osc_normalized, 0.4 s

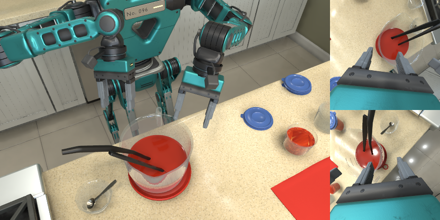R 440 -233 222, 40 -18 -90, -66 -74 -15, 66. L 574 -82 224, 24 -37 -90, -65 -75 14, 67. Camera 960 -345 773, -60 29 -75, 44 90 -1

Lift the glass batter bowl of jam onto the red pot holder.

[-0.292, 0.025, 0.222, 0.008, 0.005, 0.002, -0.99, -0.268, 0.051, 0.220, -0.001, -0.007, 0.001, -0.99]
